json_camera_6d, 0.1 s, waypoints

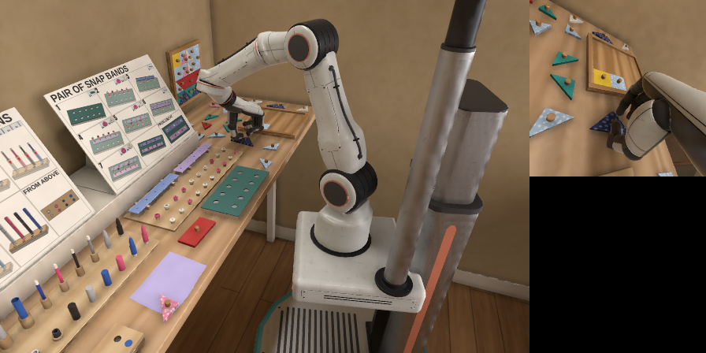R -73 -147 1381, 3 82 57, 75 -40 53, 4, tips 24 48 154, 26 86 157, 9 62 105, -14 57 93, -31 56 85. Base. Camera 640, 0 -84 -54
{"arm": {"position": [-0.073, -0.147, 1.381], "rotation": [-0.661, -0.406, 0.631, 0.750, -0.395, 0.530], "gripper": 0.004, "thumb": [0.024, 0.048, 0.154], "index": [0.026, 0.086, 0.157], "middle": [0.009, 0.062, 0.105], "ring": [-0.014, 0.057, 0.093], "little": [-0.031, 0.056, 0.085]}, "base": [0.000, 0.000, 0.000]}

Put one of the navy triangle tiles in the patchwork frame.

{"arm": {"position": [-0.074, -0.137, 1.389], "rotation": [-0.658, -0.407, 0.634, 0.752, -0.395, 0.527], "gripper": 0.003, "thumb": [0.025, 0.049, 0.154], "index": [0.026, 0.085, 0.157], "middle": [0.009, 0.062, 0.105], "ring": [-0.014, 0.057, 0.093], "little": [-0.030, 0.056, 0.084]}, "base": [0.000, 0.000, 0.000]}
